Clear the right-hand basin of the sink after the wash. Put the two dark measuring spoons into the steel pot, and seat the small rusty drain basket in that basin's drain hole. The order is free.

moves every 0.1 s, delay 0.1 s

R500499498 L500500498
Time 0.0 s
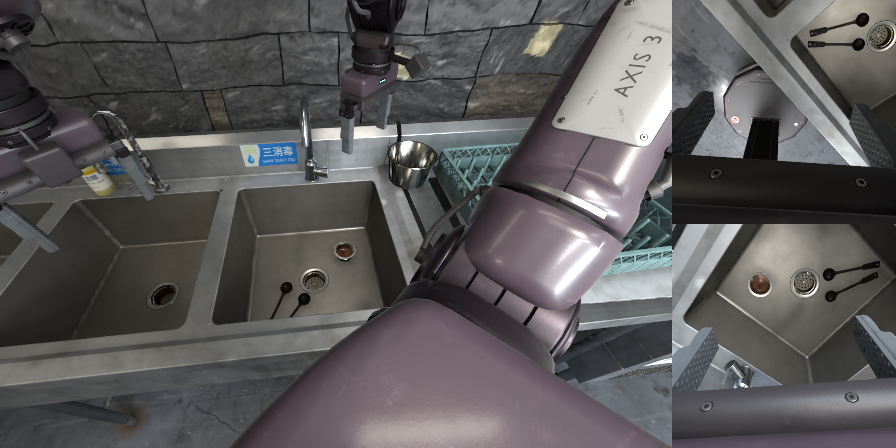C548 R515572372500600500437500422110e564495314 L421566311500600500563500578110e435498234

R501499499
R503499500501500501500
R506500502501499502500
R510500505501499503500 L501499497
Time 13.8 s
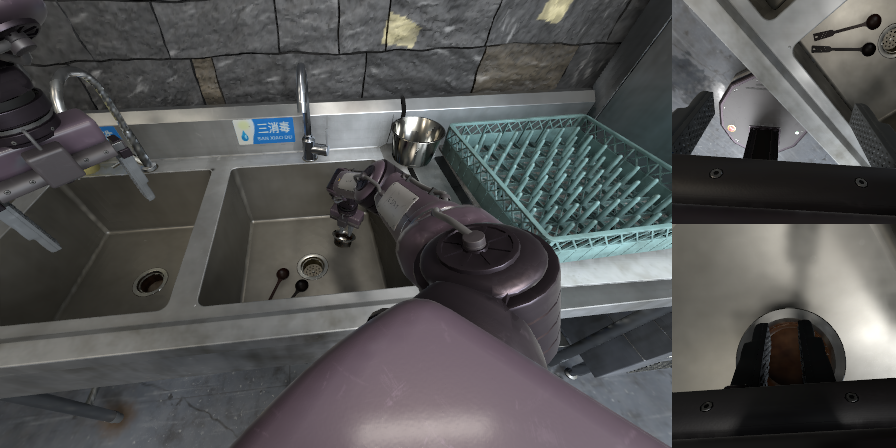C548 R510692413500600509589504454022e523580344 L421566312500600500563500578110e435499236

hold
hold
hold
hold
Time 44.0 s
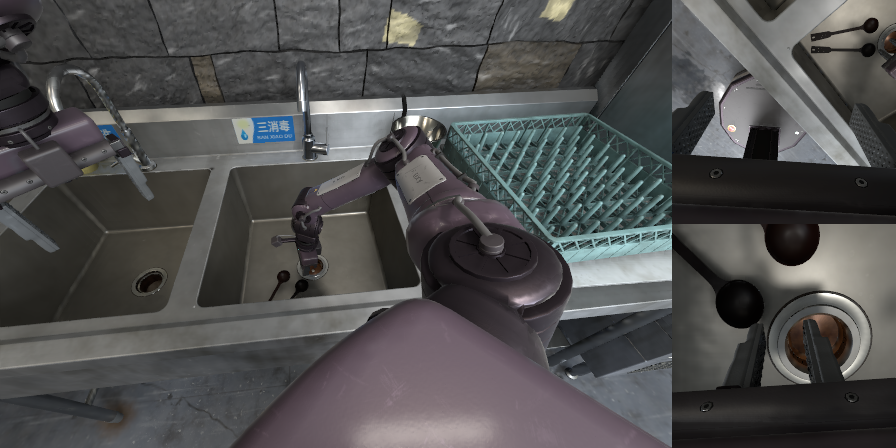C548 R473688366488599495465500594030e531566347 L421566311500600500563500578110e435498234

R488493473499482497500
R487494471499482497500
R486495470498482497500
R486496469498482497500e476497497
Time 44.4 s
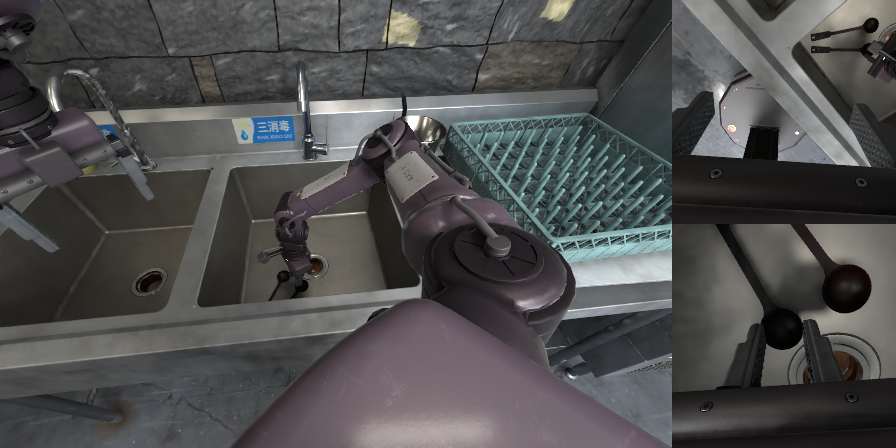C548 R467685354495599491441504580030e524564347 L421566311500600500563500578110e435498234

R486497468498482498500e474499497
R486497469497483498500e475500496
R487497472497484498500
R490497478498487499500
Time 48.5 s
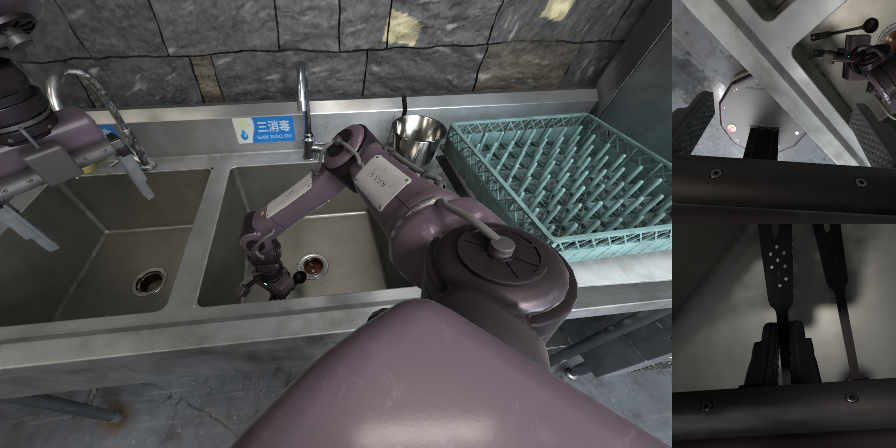C548 R459686337503599485417511554008e510565344 L421566311500600500563500578110e436498234

hold
R501488502503504501500
R504477506505507502500
R510467514507510503500
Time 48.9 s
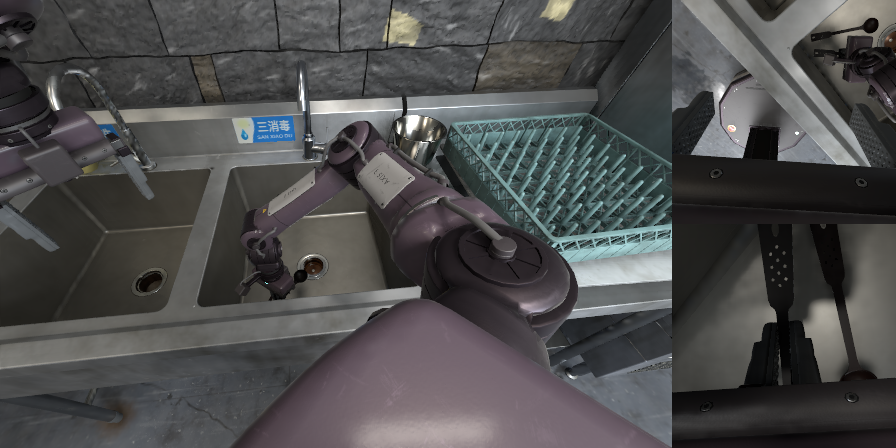C548 R460681339501599488420508559008e515561346 L421566311500600500563500578110e436498234

R516462522509512503500
R519461528510513504500
R521463531509512504500
R523464532509512504500
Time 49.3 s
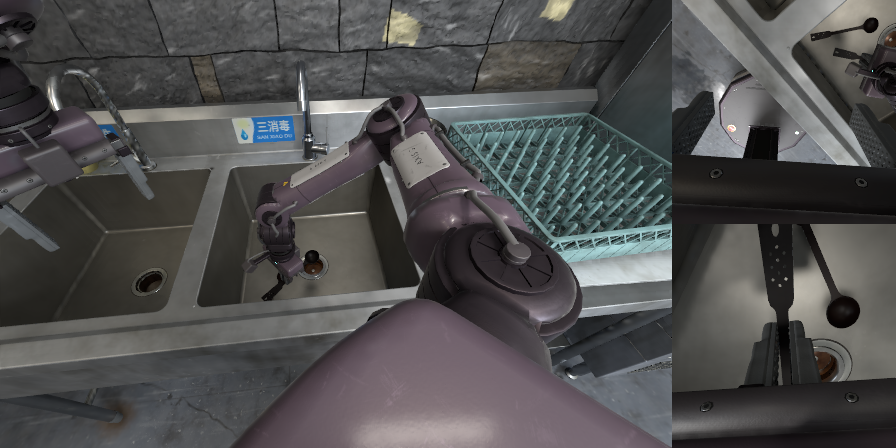C548 R468665351494600503432494573008e533552349 L421566311500600500563500578110e435498234

R523464532509512504500
R524465533509511505500
R525466533508511505500e540490491
R525466533508511505500
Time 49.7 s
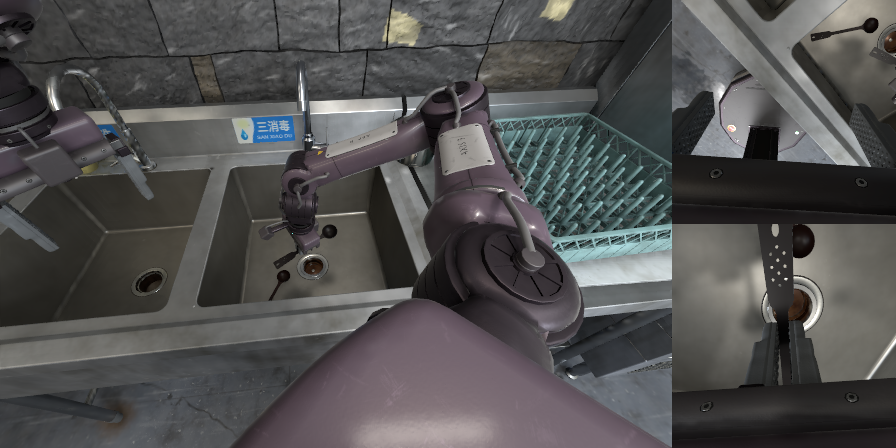C548 R478650366488598517447479582008e552548346 L421566311500600500563500578110e435498234

R525466533508511506500
R525467533508510506500
R526466533507510506500
R526465532507511507500
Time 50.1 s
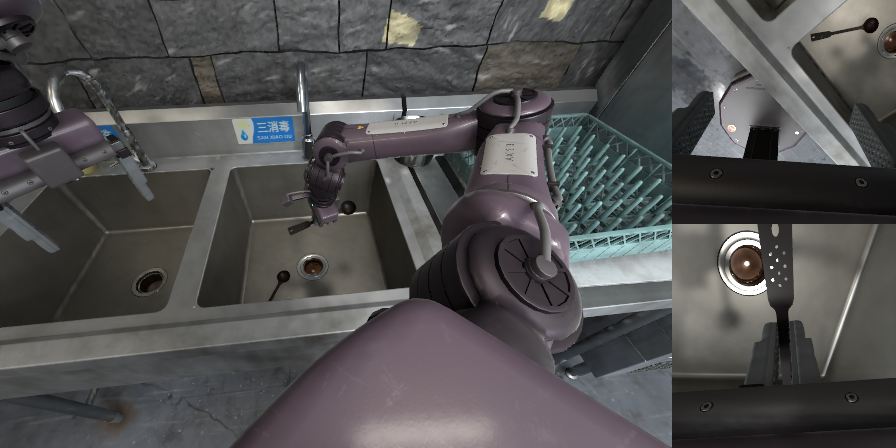C548 R489635381483594531464465586008e570549339 L421566311500600500563500578110e435498234

R525465531507511507500
R525465531506510507500
R526464531505510508500
R526464530505511508500
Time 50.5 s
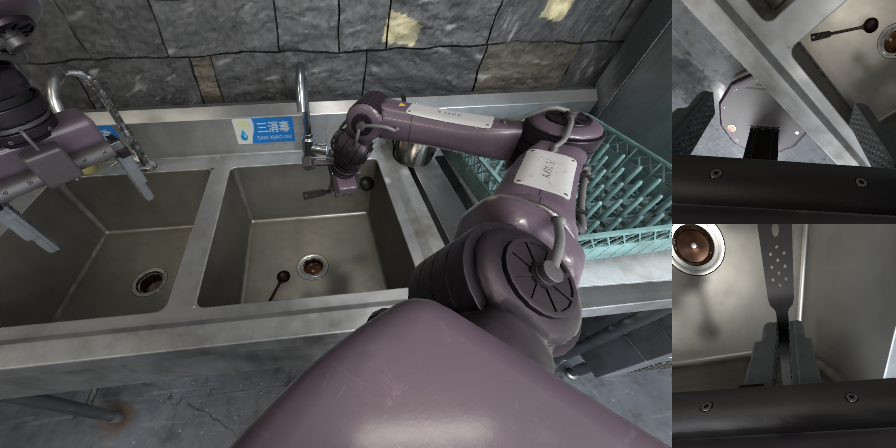C548 R501620396478588542483454587008e581553331 L421566311500600500563500578110e434498234

R526464529505511508500e512511488
R526464529505511509500
R526463529505511510500
R528464528504511510500
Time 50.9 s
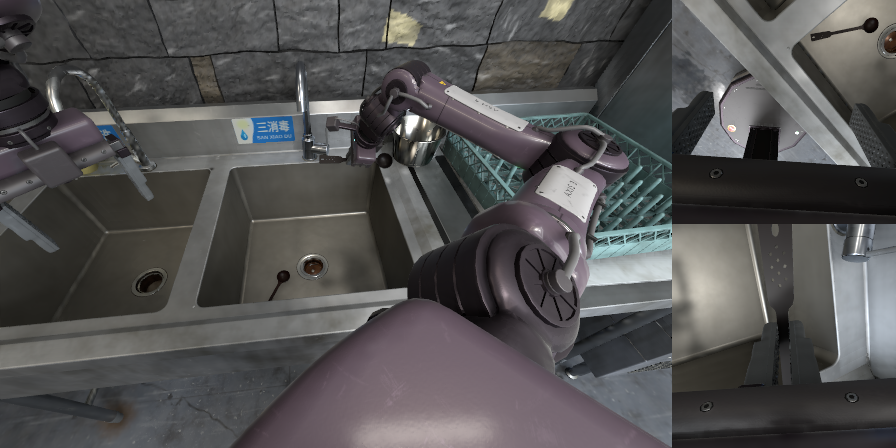C548 R513604409474581552505447585008e586557325 L421566311500600500563500578110e434498234

R528465528503511510500
R529467529502511511500
R530468529502511512500e499502501
R532471530501511513500e497502503
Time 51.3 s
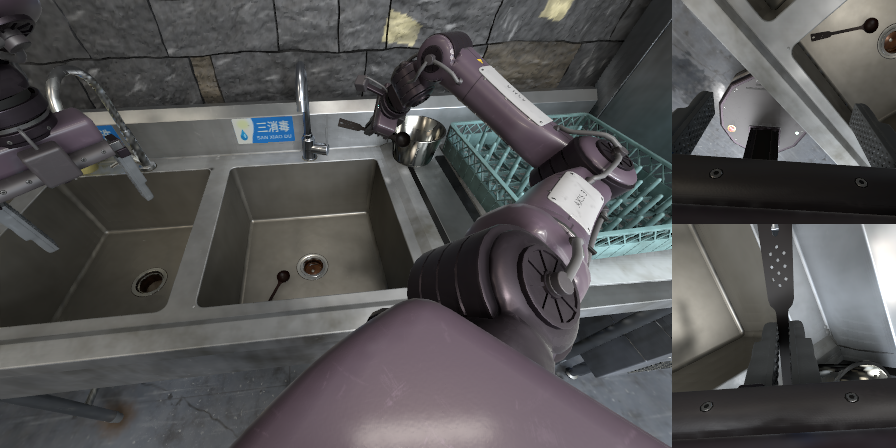C548 R526589423470575559528447580008e588558324 L421566311500600500563500578110e435498234

R534475531500511513500e495500505
R534480532499510514500
R535485533498510515500
R536490534498511515500
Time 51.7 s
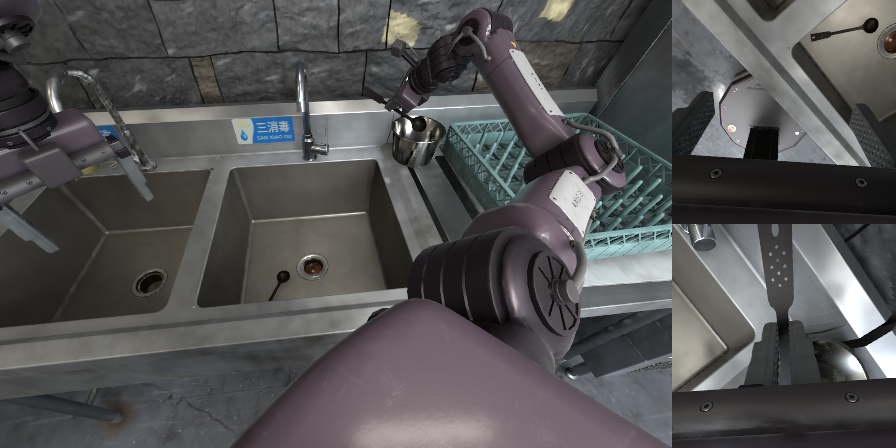C548 R541581438463569563551458575008e585557327 L421566311500600500563500578110e434498234

R536494534498510515500
R534498531498509514500
R530501528498508512500
R525502524499507510500
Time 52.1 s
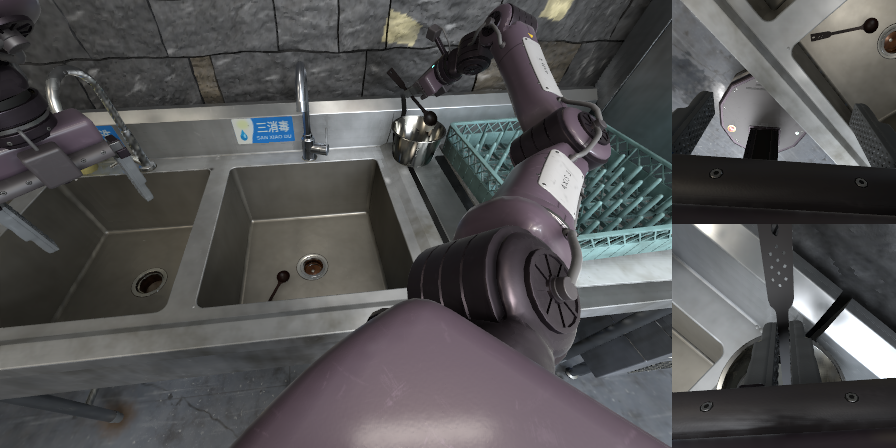C548 R556580453458563565568474569008e577549334 L420566311500600500563500578110e434498234

R519501518500506508500
R511499509
R504498501
R501498497500501500500
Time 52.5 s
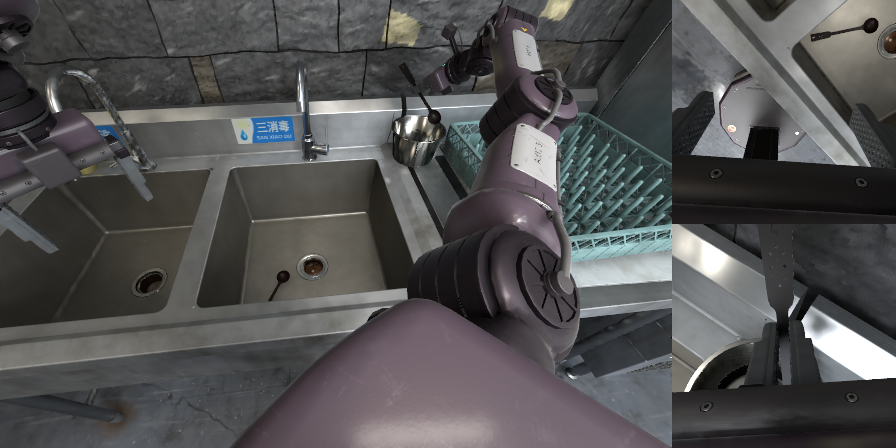C548 R561581458457560568573479565008e567543339 L420566311500600500563500578110e434498233

hold
R500499496
R499506496
R499516495
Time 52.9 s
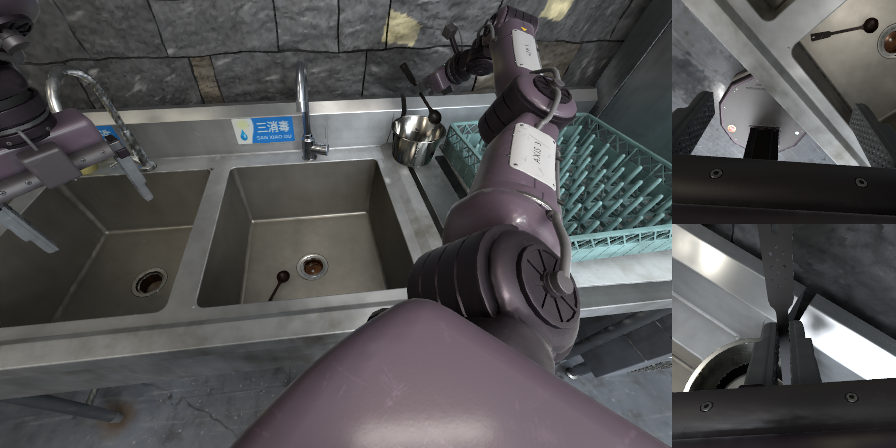C548 R561582458457560568574480565008e569545339 L421566311500600500563500578110e434498233

R500523495
R500526495501500501500
R500528496
R500528497
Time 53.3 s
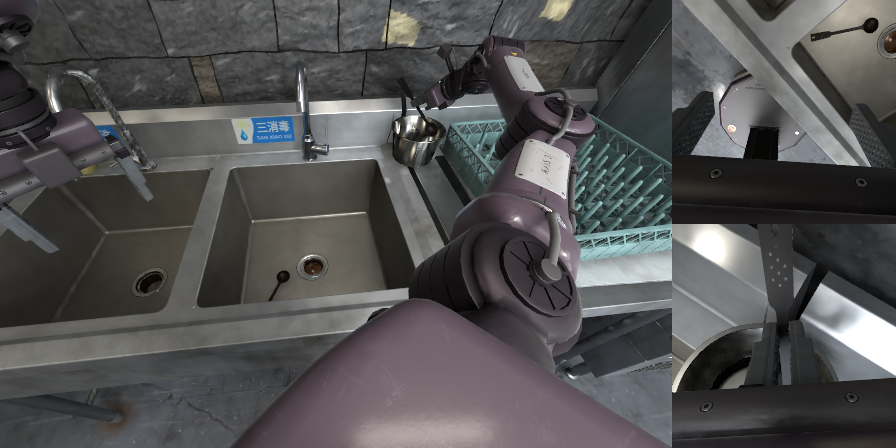C548 R561594458457559568574480564008e576550334 L421566311500600500563500578110e434498233

R499528498
R500527498
R500523498
R500517497500500500516
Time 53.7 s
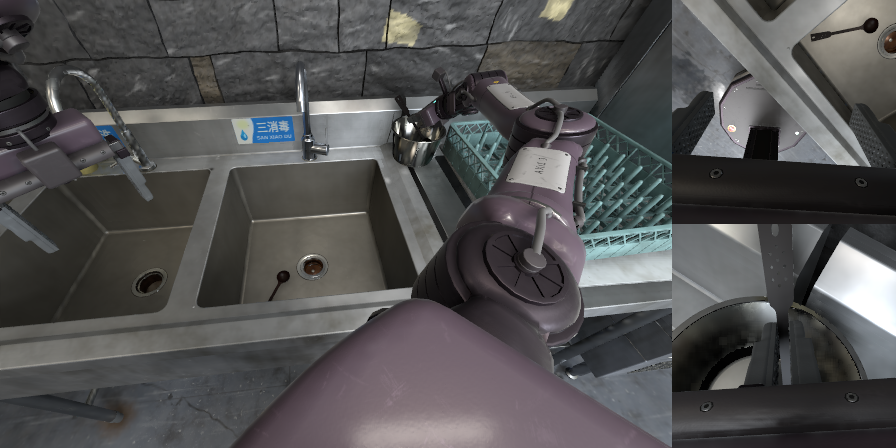C548 R561606458457559568574480565008e577551334 L420566311500600500563500578110e434498233

R499508497
R500501497
hold
hold
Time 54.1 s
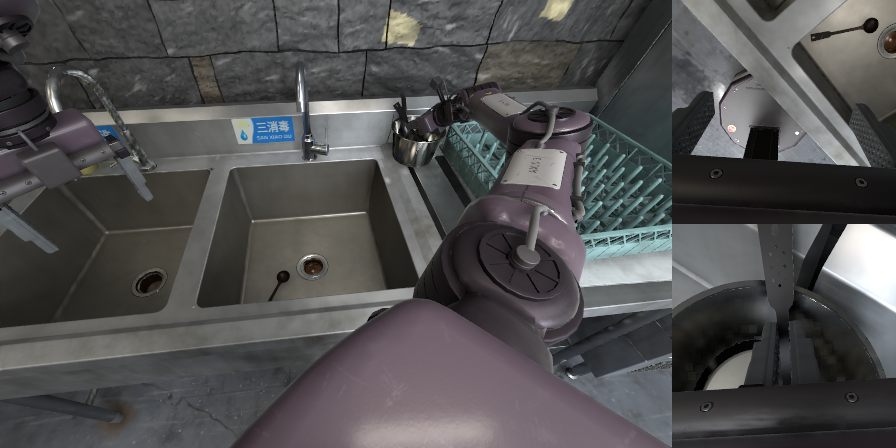C548 R561610457456559568574480565008e577552334 L420566311500600500563500578110e434498233

hold
hold
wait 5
R499497497
R499496497
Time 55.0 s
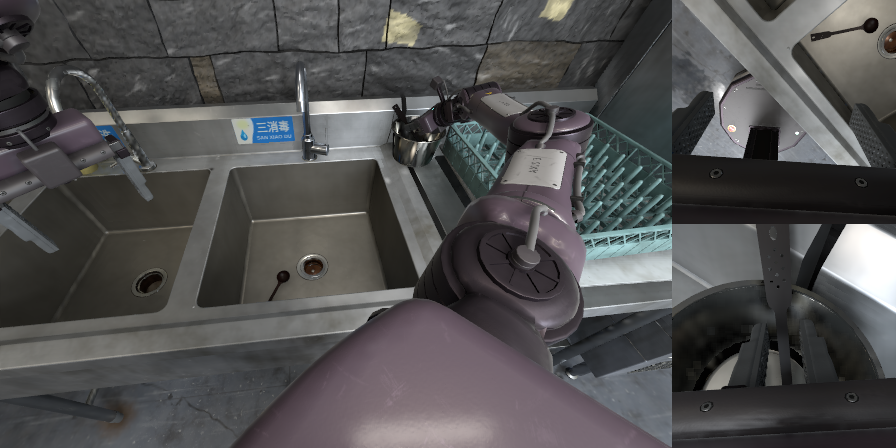C548 R561609458457559568574480565024e577552334 L420566311500600500563500578110e434498233

hold
hold
R500496497
R500487497
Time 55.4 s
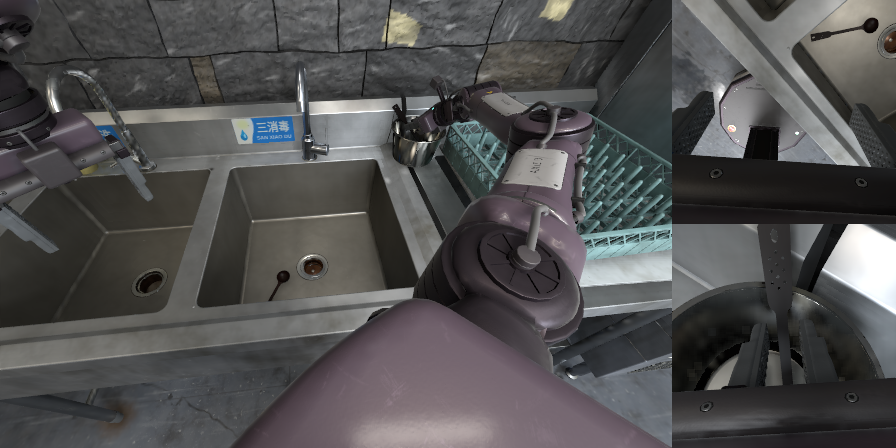C548 R561609457457559568574480565024e577552333 L420566311500600500563500578110e434498234

R499476497500500499506
R498470495500498496500
R494470491500495493500
R483480481500492490500
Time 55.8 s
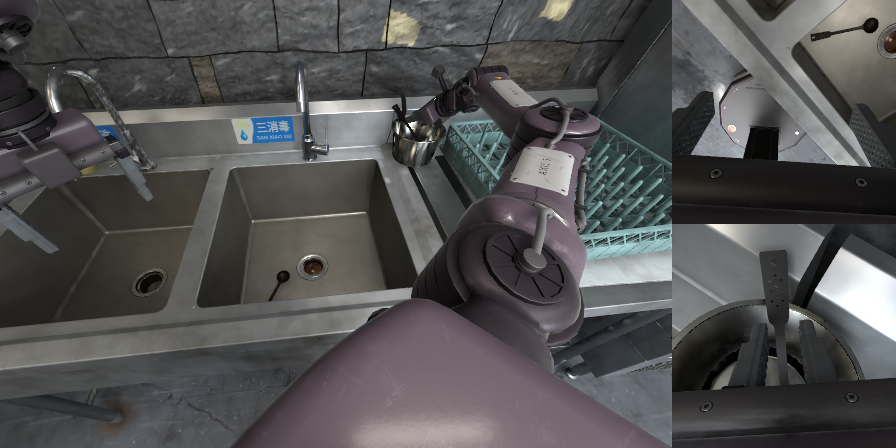C548 R560599456458561567571477566030e577550333 L420566311500600500563500578110e434498233

R472491471500489488500
R466499464499488488500
R463503460499489489500
R461507460499489490500e511505488
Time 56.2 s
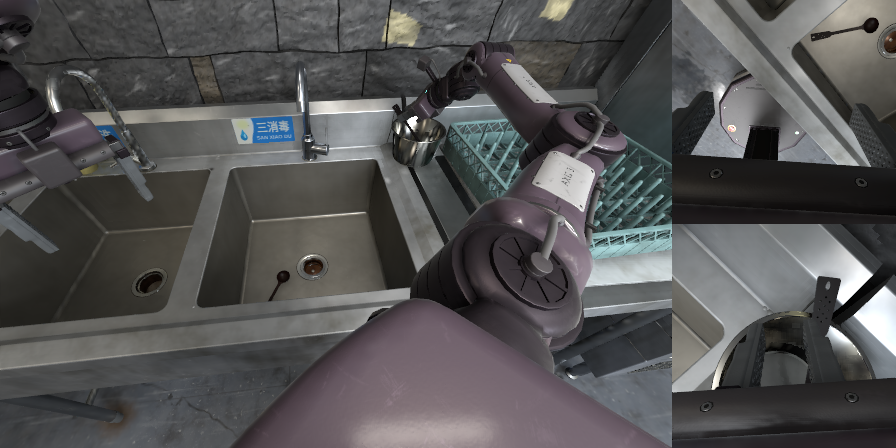C548 R548596444459569560555466577030e586552326 L420566311500600500563500578110e434498234

R461510460499489491500e508504492
R461512461499489491500e505503494
R462515461499489491500e503500496
R463518462499488491500
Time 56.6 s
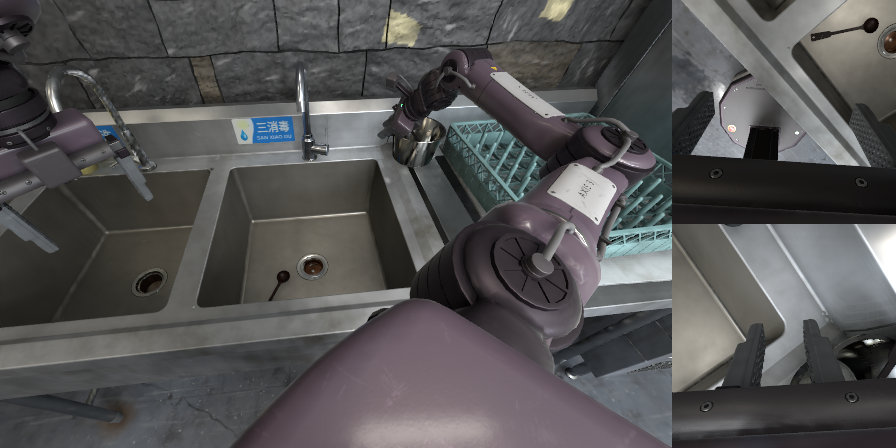C548 R530601427461575553536460584030e589553322 L421566311500600500563500578110e434498234

R464521463499488491500
R465525464499487491500
R466527465499486491500e493500507
R468530466499486491500e490501511
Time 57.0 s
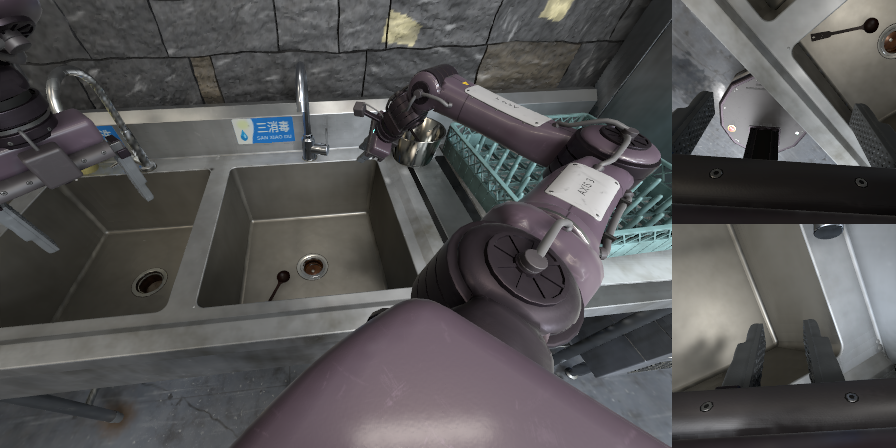C548 R515612411463582544513457590030e588553324 L421566311500600500563500578110e434499234

R469531468499486491500
R470534468499486491500
R471535468499485490500
R471536469499485490500
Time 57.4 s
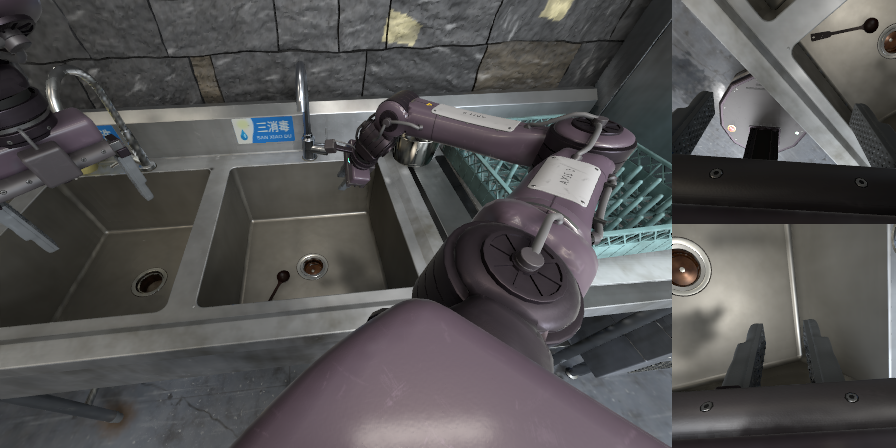C548 R502625399466587536490458590030e584552328 L421566311500600500563500578110e434498234

R471536470498485490500
R471535470498485491500
R471535470498485491500
R471534469498484491500e458503522
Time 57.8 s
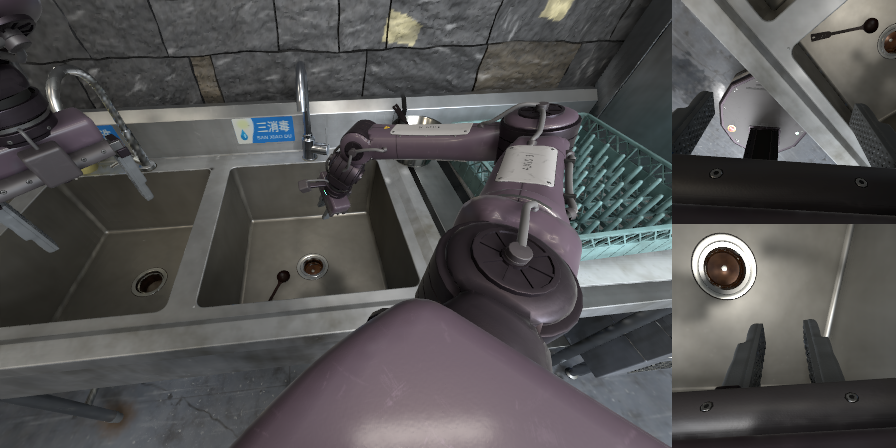C548 R488644384473593525460465585030e568552340 L421566311500600500563500578110e435498234

R471533469498484491500e454503520
R469532470498485491500
R469532468498485491500
R469531467497484491500
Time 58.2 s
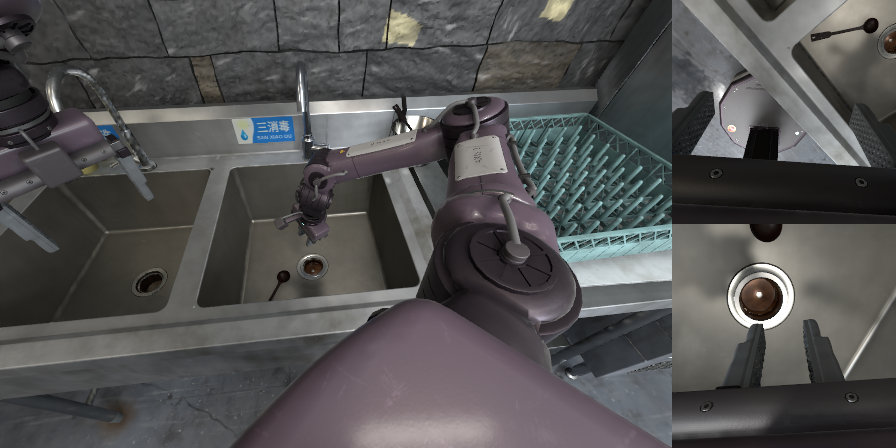C548 R474659370482597516436476573030e547555347 L421566311500600500563500578110e435498234

R469530468496484491500
R468529468496484492500
R468528467496484493500
R469527467496485493500
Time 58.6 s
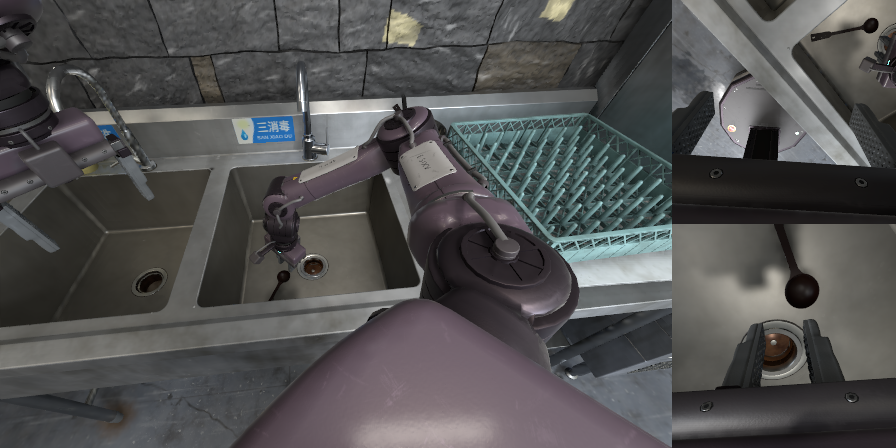C548 R460673356492599507418489556030e523562347 L421566311500600500563500578110e435498234

R471525470496486494500
R477519476496489496500
R485513483497493498500
R493506491499496499500
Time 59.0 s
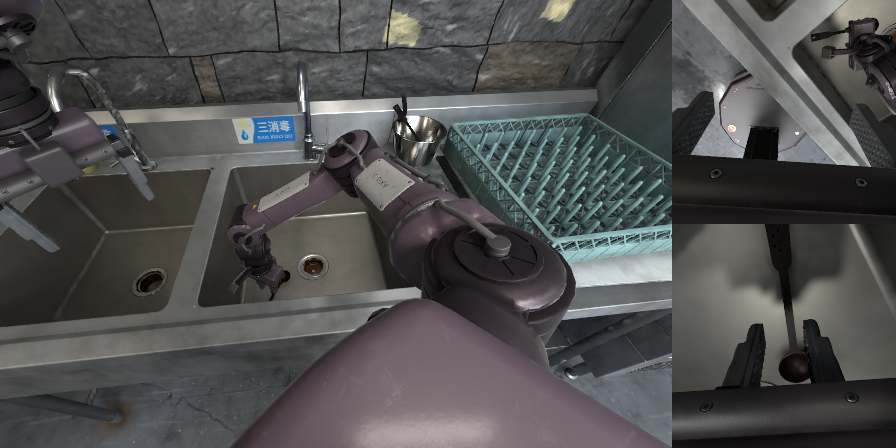C548 R449684345500600500408499539030e507568342 L421566311500600500563500578110e436498234

hold
R500498499500500501500
hold
hold
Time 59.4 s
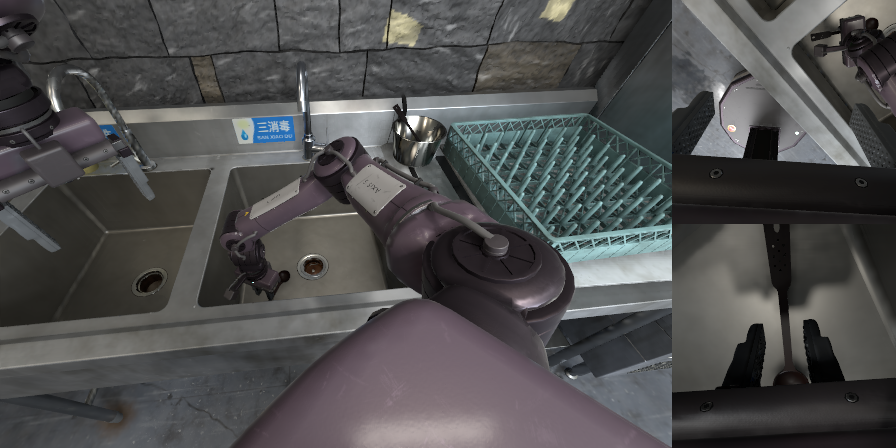C548 R447685344500600499407500537030e506568342 L421566311500600500563500578110e435498234

hold
hold
R500500500
R501501501
R501500500
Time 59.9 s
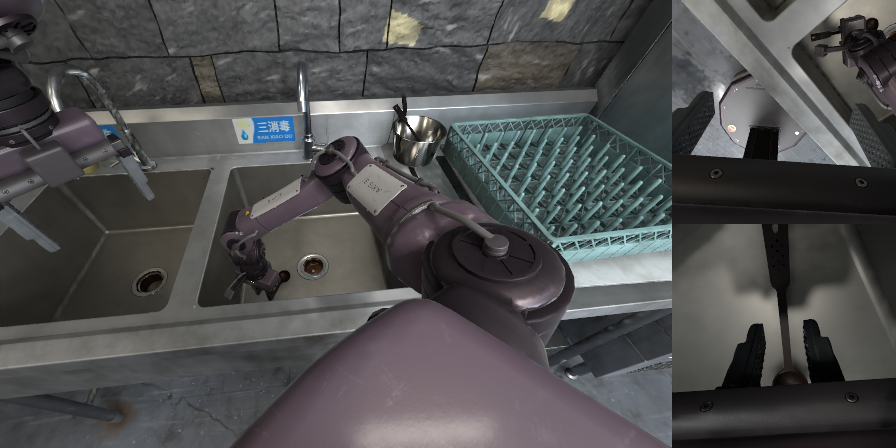C548 R447685344499600500407500537030e506569342 L421566311500600500563500578110e435498234

hold
hold
R500510498
R499521498
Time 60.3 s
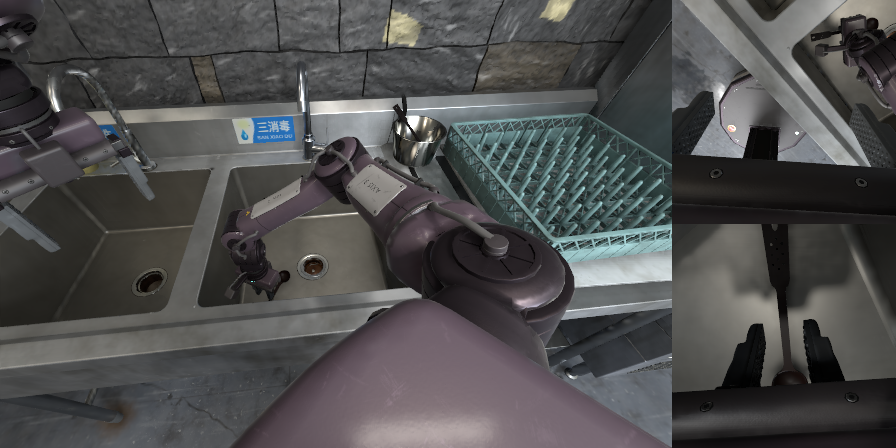C548 R447687344499600500407500537030e505570341 L421566311500600500563500578110e435498234

R499523498500500499500
R500521499
R501519499
R501515499
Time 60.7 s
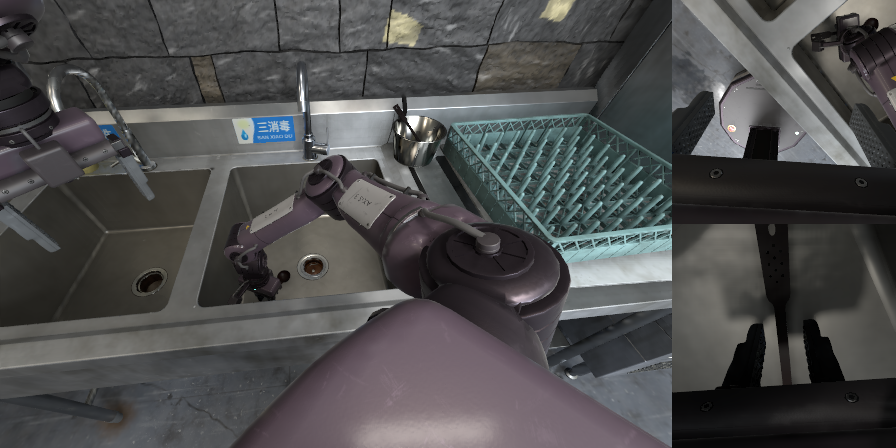C548 R447697344500600499407501537030e501576337 L421566311500600500563500578110e435498234

R500508499
hold
hold
R501499498500501500470
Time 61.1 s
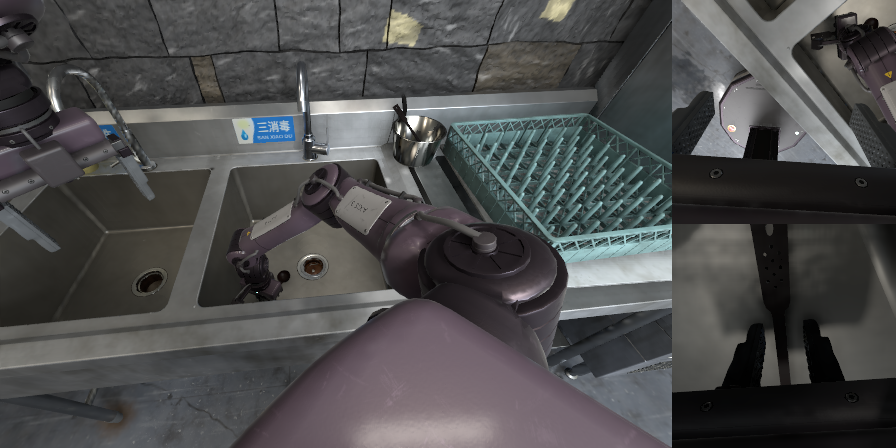C548 R447700344500600499407500537030e500578336 L421566311500600500563500578110e435498234

hold
hold
hold
hold
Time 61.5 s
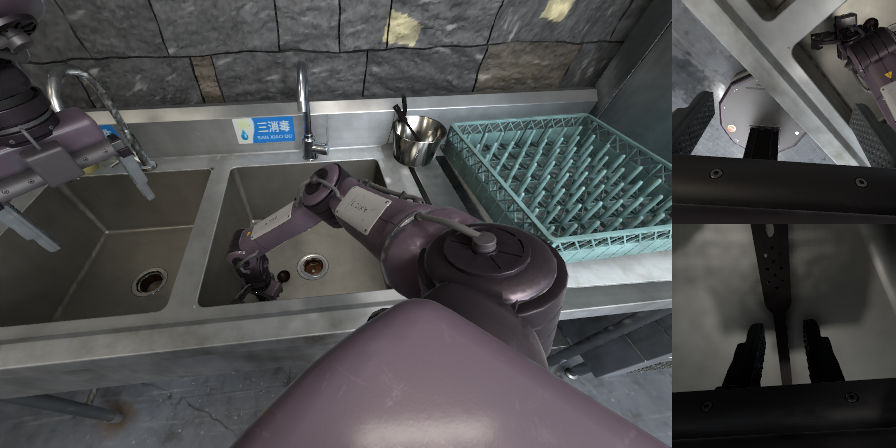C548 R447700344500600499408501538018e501578336 L421566311500600500563500578110e435498234

hold
hold
hold
R500497499
R500491499
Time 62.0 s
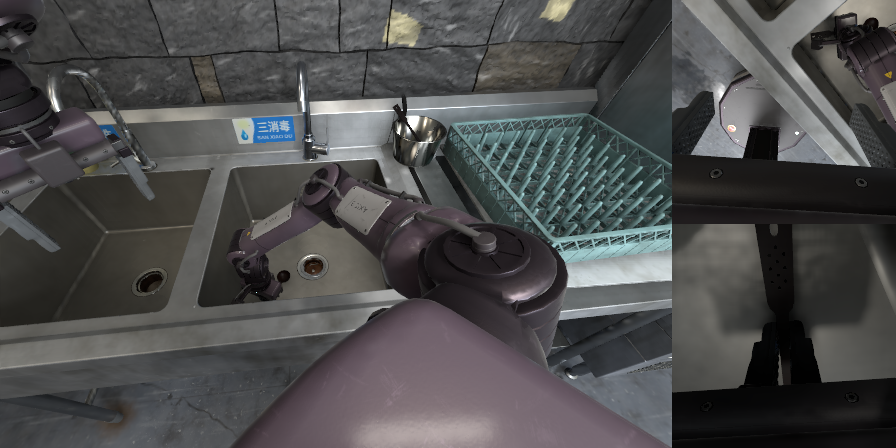C548 R447699344500600499408501538008e501578336 L421566311500600500563500578110e435498234

R500484499
R501478500
R501475500
R500479499
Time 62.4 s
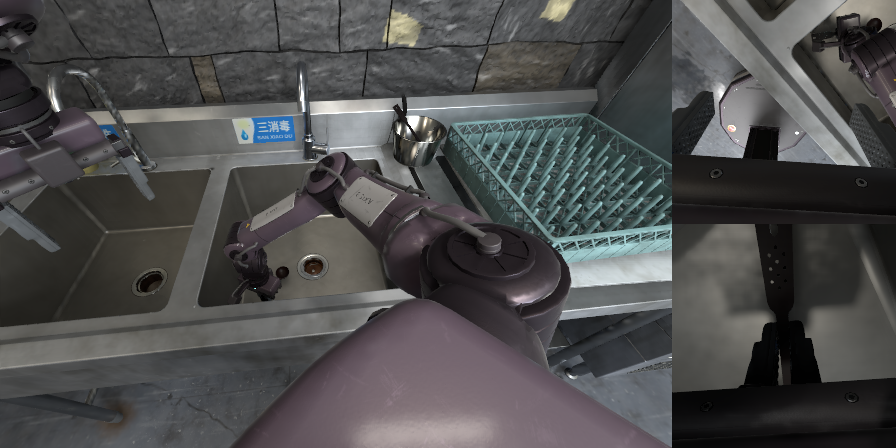C548 R447691344500600499408500538008e504572340 L421566311500600500563500578110e435498234

R500485498
R500492499
hold
hold
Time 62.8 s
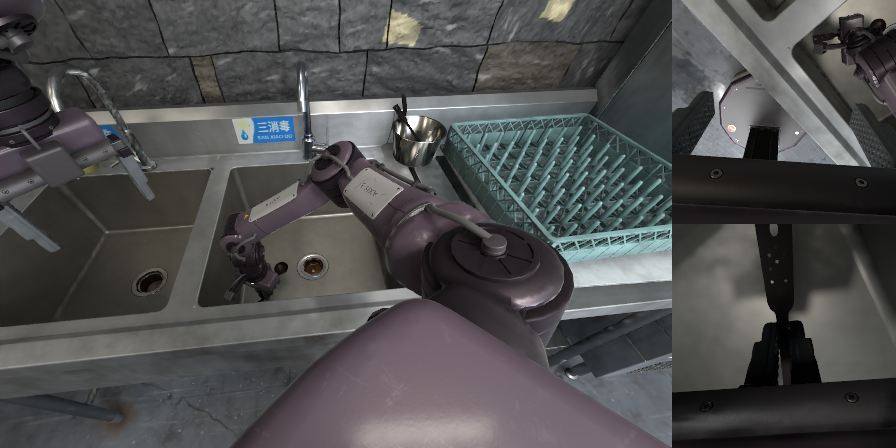C548 R447687344500600499408501538008e505570341 L421566311500600500563500578110e435498234

hold
R502486501502503502500
R505473505503508503500
R511462513504512504500
R517458518505514505500
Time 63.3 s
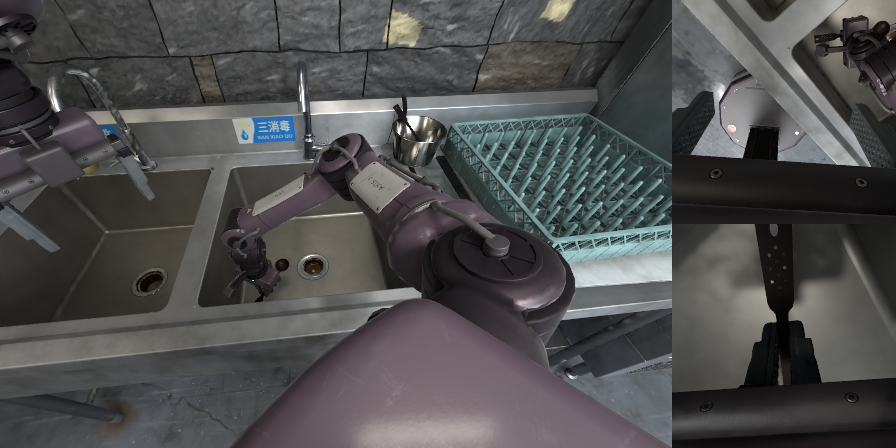C548 R449680346497600502411496546008e513564345 L421566311500600500563500578110e435498234

R522456523506514506500
R525458526505514506500
R526460528505514506500
R527462528505514506500
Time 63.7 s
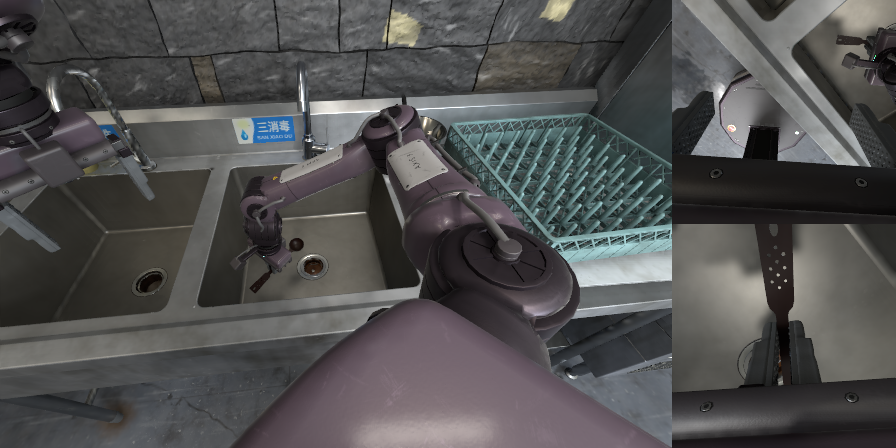C548 R458661357489599512424484563008e534555349 L421566311500600500563500578110e435498234

R528463529504513506500
R528463530504513507500
R529463530504513507500
R529463529503513507500
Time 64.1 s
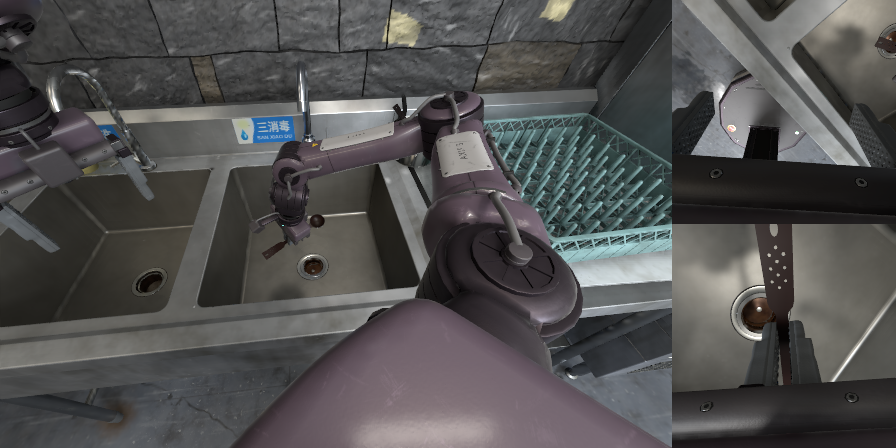C548 R471644370482596521441472576008e554551346 L421566311500600500563500578110e435498234

R528463529503514508500
R528463529503514509500
R527462529502513509500
R527461529502513510500
